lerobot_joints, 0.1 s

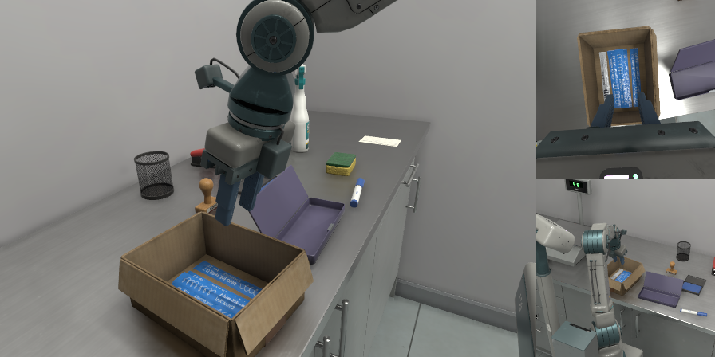R joints -45 16 -25 106 -2 44 30, 541 181 170, 30 -3 -95, -11 -99 -1, 36. Torso joints 529. Camera 296 520 392, 46 -79 -40, -87 -49 -3
{"j1.pos": -45.1, "j2.pos": 15.9, "j3.pos": -24.6, "j4.pos": 105.9, "j5.pos": -2.4, "j6.pos": 43.8, "j7.pos": 30.4, "grip.pos": 33, "t1.pos": 529.3}

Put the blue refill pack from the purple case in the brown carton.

{"j1.pos": -45.1, "j2.pos": 13.7, "j3.pos": -24.8, "j4.pos": 104.7, "j5.pos": -3.3, "j6.pos": 47.1, "j7.pos": 30.3, "grip.pos": 33, "t1.pos": 529.2}
